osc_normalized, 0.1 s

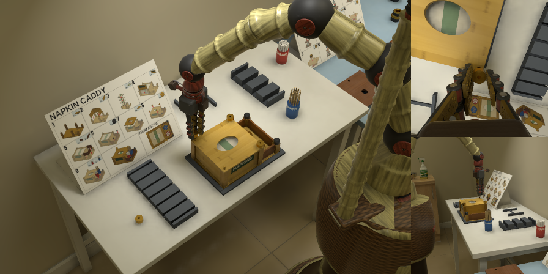R 476 446 145, 0 0 -100, -55 84 0, 23. Base. Camera -621 863 1447, 61 -25 -75, -38 -92 0

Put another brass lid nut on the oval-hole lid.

[-0.002, -0.004, -0.021, 0.000, 0.000, 0.000, 0.80, 0.000, 0.000, 0.000]
